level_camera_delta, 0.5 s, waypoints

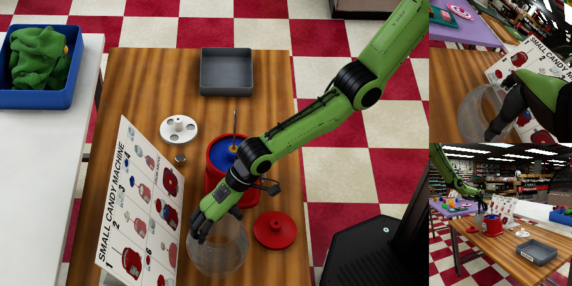R 21 1267 785, 0 100 0, -84 0 -54, 96, tips 15 -14 122, 21 102 124, 4 102 125, -13 98 122. Base. Camera 1406, 1 77 64, 100 -1 0

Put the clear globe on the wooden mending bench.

R501502500500500500500t500495496i500511497m500509498r500512498 B500500500
